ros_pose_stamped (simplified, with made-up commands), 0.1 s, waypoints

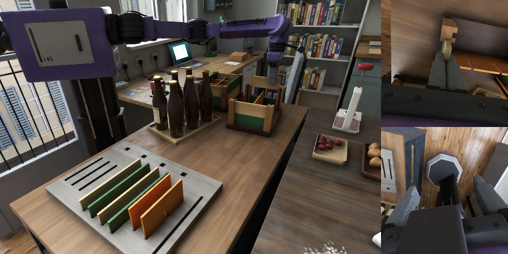R 401 -240 413, 0 0 -100, -35 -94 0, 94. L 157 805 147, 0 0 -100, 80 -60 0, 6. Base. Camera 1026 356 446, -87 9 -48, 13 99 -4
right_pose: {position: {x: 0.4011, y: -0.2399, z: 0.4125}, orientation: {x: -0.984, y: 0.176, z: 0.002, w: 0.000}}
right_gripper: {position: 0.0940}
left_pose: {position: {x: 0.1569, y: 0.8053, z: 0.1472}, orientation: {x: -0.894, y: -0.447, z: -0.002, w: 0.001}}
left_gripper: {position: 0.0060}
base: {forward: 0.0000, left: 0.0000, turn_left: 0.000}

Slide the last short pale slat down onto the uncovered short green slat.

right_pose: {position: {x: 0.4020, y: -0.2400, z: 0.4122}, orientation: {x: -0.984, y: 0.176, z: 0.002, w: 0.000}}
left_pose: {position: {x: 0.1562, y: 0.8048, z: 0.1081}, orientation: {x: -0.894, y: -0.447, z: -0.002, w: 0.001}}
left_gripper: {position: 0.0000}
